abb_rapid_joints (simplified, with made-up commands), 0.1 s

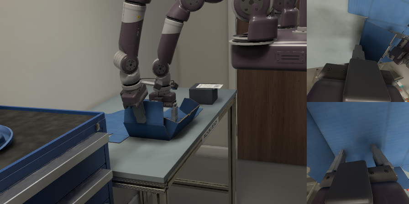R joints -26 72 18 71 0 20 -68, 451 -1 795, 0 0 -100, 100 6 0, 80. L joints 10 50 32 84 48 25 -53, 440 185 872, 1 -32 -95, 6 -95 32, 0. Torso joints 821. Base. Camera -206 1253 1266, 47 -84 -26, -88 -47 -6
T_ROB_R: MoveAbsJ [-25.5,71.6,17.9,70.7,0.4,19.7,-68.4], v10, fine, tool0;
T_ROB_R: g_MoveTo 80.3;
T_ROB_L: MoveAbsJ [10.1,49.5,31.7,84.3,48.5,25.0,-52.6], v10, fine, tool0;
T_ROB_L: g_MoveTo 0.0;
Set_torso [820.6];
Set_base [0.0,0.0,0.0];

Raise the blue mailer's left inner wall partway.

T_ROB_R: MoveAbsJ [-25.5,72.8,18.3,70.1,0.5,18.2,-68.2], v50, fine, tool0;
T_ROB_R: g_MoveTo 80.4;
T_ROB_L: MoveAbsJ [11.6,55.8,25.1,81.2,36.7,24.3,-41.9], v300, fine, tool0;
Set_torso [819.5];
Set_base [0.1,0.1,0.0];
